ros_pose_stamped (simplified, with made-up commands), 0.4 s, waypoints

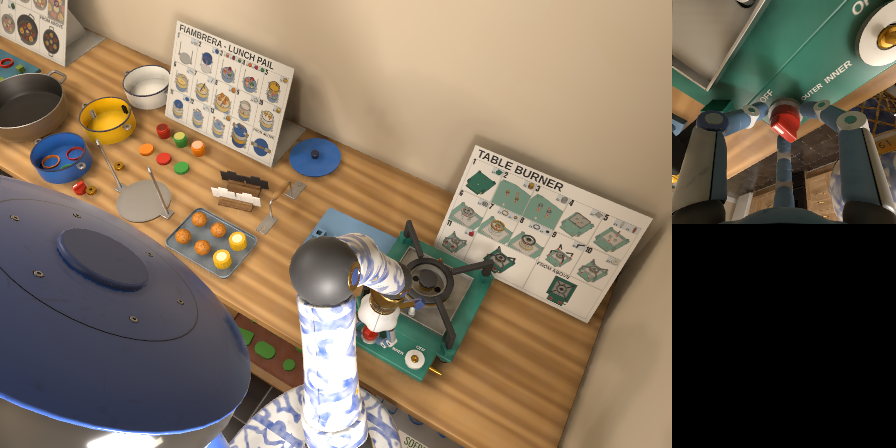R 364 102 924, -3 11 -99, -96 -27 0, 42, tips 0 -29 146, 25 15 147, -25 15 147. Base. Camera -126 -104 2079, 49 31 -81, 53 -85 1
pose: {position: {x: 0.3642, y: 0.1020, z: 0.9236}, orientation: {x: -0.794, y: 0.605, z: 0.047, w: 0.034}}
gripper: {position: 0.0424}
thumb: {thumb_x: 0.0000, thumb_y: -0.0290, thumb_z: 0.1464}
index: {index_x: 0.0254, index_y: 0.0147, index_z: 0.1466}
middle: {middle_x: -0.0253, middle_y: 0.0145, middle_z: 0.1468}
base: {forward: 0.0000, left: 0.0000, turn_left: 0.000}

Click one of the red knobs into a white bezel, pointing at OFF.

pose: {position: {x: 0.3643, y: 0.1021, z: 0.9238}, orientation: {x: -0.794, y: 0.605, z: 0.047, w: 0.034}}
gripper: {position: 0.0158}
thumb: {thumb_x: 0.0000, thumb_y: -0.0143, thumb_z: 0.1421}
index: {index_x: 0.0074, index_y: 0.0046, index_z: 0.1396}
middle: {middle_x: -0.0074, middle_y: 0.0041, middle_z: 0.1395}
base: {forward: 0.0001, left: 0.0000, turn_left: 0.000}
